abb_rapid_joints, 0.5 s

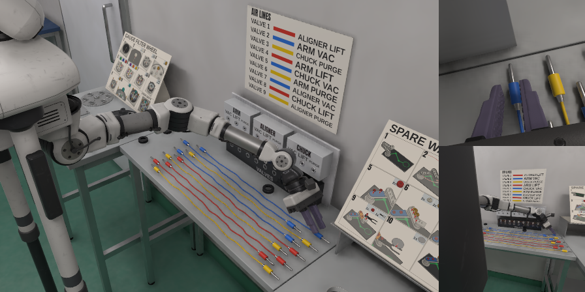R joints 1 84 102 70 65 38 39, 725 -517 34, -6 -70 -71, -100 10 0, 20. Torso joints 688. Camera -101 -963 917, 57 60 -55, 72 -69 -1
MoveAbsJ [0.8,84.2,101.7,70.3,64.7,38.1,39.3], vmax, fine, tool0;
g_MoveTo 19.9;
Set_torso [687.7];

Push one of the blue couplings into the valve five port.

MoveAbsJ [1.3,82.3,102.2,69.1,65.2,37.2,40.6], vmax, fine, tool0;
